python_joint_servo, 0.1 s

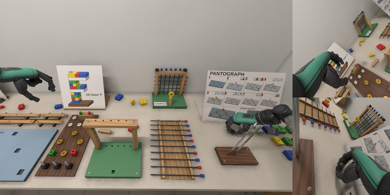R joints 32 43 -6 54 76 -75 -76, 513 -465 795, 0 -1 -100, 65 76 -1, 17, tips 15 29 124, 24 62 125, 6 61 125, -10 41 61, -21 40 55. L joints 13 76 6 103 91 -62 -15, 500 399 1061, 14 -6 -99, -89 43 -15, 46, tips 15 -16 125, 24 -77 125, 6 -78 126, -10 -40 66, -22 -40 59. Torso joints 290. Base. Head 0 35. Camera 122 0 1355, 77 0 -64, 0 -100 0
right.servo_j([0.553, 0.758, -0.097, 0.937, 1.330, -1.303, -1.326])
right.gripper.move(0.017)
right.move_thumb(0.015, 0.029, 0.124)
right.move_index(0.024, 0.062, 0.125)
right.move_middle(0.006, 0.061, 0.125)
right.move_ring(-0.010, 0.041, 0.061)
right.move_little(-0.021, 0.040, 0.055)
left.servo_j([0.224, 1.334, 0.097, 1.798, 1.584, -1.082, -0.270])
left.gripper.move(0.046)
left.move_thumb(0.015, -0.016, 0.125)
left.move_index(0.024, -0.077, 0.125)
left.move_middle(0.006, -0.078, 0.126)
left.move_ring(-0.010, -0.040, 0.066)
left.move_little(-0.022, -0.040, 0.059)
torso.move(0.290)
base.move(0.000, 0.000, 0.000)
head.move(0.000, 0.618)

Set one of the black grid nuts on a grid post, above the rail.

right.servo_j([0.549, 0.771, -0.091, 0.968, 1.333, -1.320, -1.301])
right.gripper.move(0.002)
right.move_thumb(0.017, 0.046, 0.119)
right.move_index(0.023, 0.052, 0.123)
right.move_middle(0.006, 0.053, 0.122)
right.move_ring(-0.010, 0.042, 0.058)
right.move_little(-0.021, 0.040, 0.053)
left.servo_j([0.225, 1.335, 0.096, 1.798, 1.584, -1.082, -0.270])
left.move_index(0.024, -0.076, 0.125)
left.move_ring(-0.010, -0.040, 0.065)
left.move_little(-0.021, -0.040, 0.058)
